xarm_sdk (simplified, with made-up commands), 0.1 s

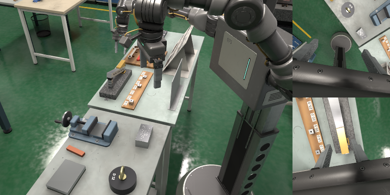R 442 -715 1051, 21 27 -94, 78 -62 0, 49. L 566 126 1443, 0 0 -100, 0 -100 0, 110. Base. Camera 824 780 1914, -27 -73 -63, -94 35 1
right.set_servo_cartesian([442.4, -714.7, 1051.5, -179.8, -20.2, 51.5])
right.set_gripper_position(377)
left.set_servo_cartesian([566.2, 125.9, 1442.7, -180.0, 0.0, 0.0])
left.set_gripper_position(850)
base.move(0.0, 0.0, 0.0)

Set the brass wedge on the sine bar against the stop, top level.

finish()
